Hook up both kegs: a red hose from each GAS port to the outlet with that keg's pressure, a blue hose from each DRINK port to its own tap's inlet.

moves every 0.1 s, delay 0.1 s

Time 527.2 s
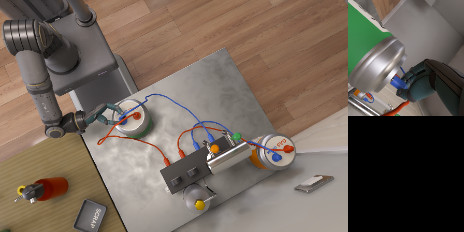C580 R451728287592511463538495592010t511526604i518551606m504547606e401662330

R499509498500501501500
R499510498t508539478
R499511497
hold
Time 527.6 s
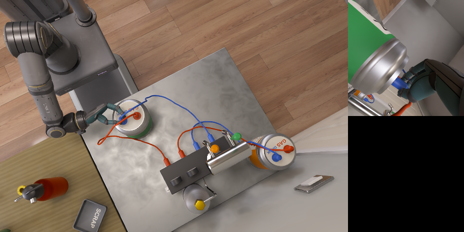C580 R451730287592510462538495592009t508527604i518551606m501547606e401662329

hold
hold
Rt509539479i498472486m503484492
R499504498t508533484i499476489m503487493
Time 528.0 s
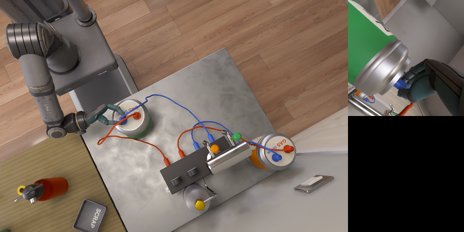C580 R451731287592510462538495592010t508527604i518551606m501547606e402663328

R499502498t505514495i499492496m501499497
R500501499t504496500i500505499m500511500
R500498499t504492500i501508499m502511499
R500496500t504491500i502507499m502512499
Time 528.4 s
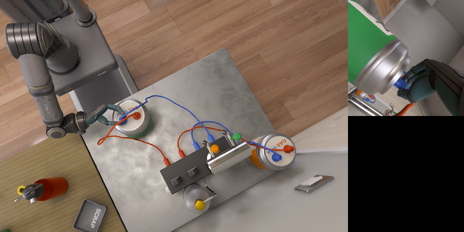C580 R451731287592511462539495592016t510526604i517555605m502553606e402663328

R500495500t503493500i501505500m501506499
Rt501497500i500501500m501502500
Rt500500501
Rm500499500
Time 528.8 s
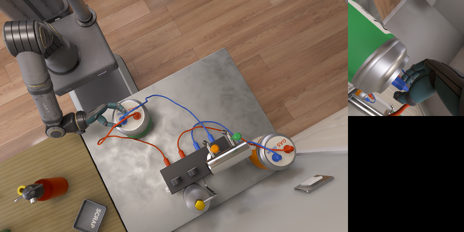C580 R451730287592511462539495592030t514518604i518560605m504561605e401662329

hold
hold
R487500505t499499500i500501500m500501500
R474498510
R461492515
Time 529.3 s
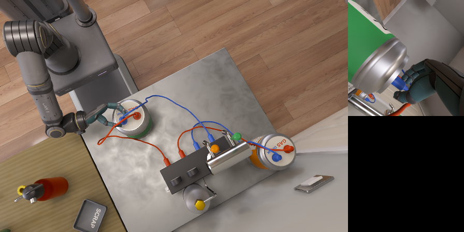C580 R450730287592511462539495592028t513519605i518560605m504560605e401662329

R459484516
R466469513
R478457508t500497500i500503500m500502500
R488454504t500492500i500508500m500508500
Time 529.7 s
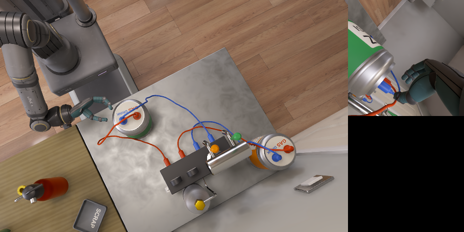C580 R438725292592511462539495592030t513518605i518561605m504561605e393658335

R495459502t500487500i500513500m500513500
R498474500t500483500i500517500m500517500
Rt500481499i500518500m500518500
R500496499t500483498i500513500m500516500
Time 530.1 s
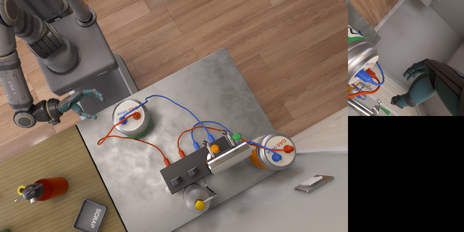C580 R435712293592512462539496592049t512509605i518571605m504571605e384654347

Ri500509499
Ri500504499
hold
hold
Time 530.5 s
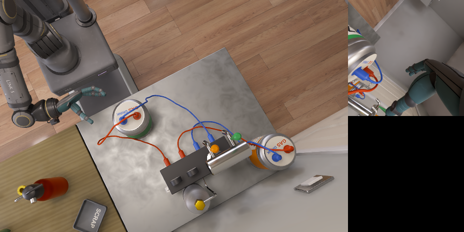C580 R435710293592511462539495592080t512490603i518589604m503589605e383654347

hold
R501501499
hold
hold
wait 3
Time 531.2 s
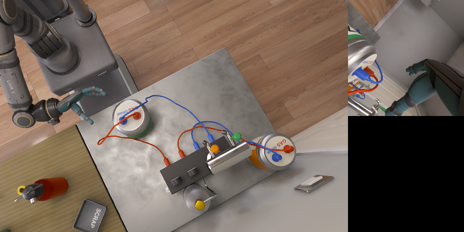C580 R435711293592511462539495592080t512490603i518589604m503589605e383654347

hold
hold
hold
hold
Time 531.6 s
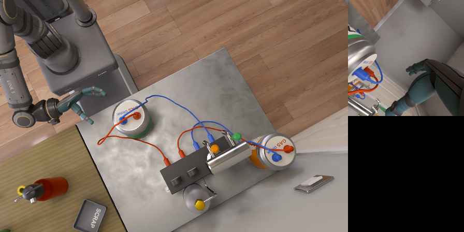C580 R435711293592511462539495592080t512490603i518589604m503589605e383654347

hold
hold
hold
hold
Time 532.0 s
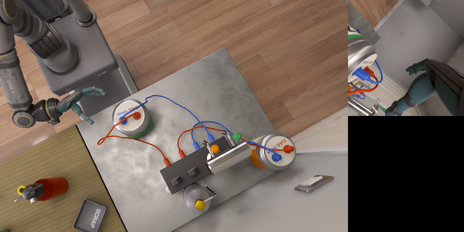C580 R435711293592511462539495592080t512489603i518589604m503589605e383654347

done
